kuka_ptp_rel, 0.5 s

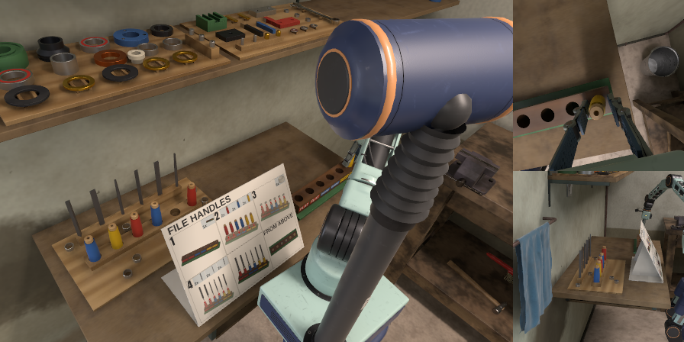R joints 62 61 5 61 6 54 -69, 406 -552 83, 17 2 -99, 11 -99 0, 41. Torso joints 418. Base. Camera -199 480 942, 57 -50 -65, -60 -80 9

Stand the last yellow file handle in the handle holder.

PTP_REL {A1 -4.70, A2 -3.61, A3 -0.24, A4 2.50, A5 -0.06, A6 0.35, A7 4.91}
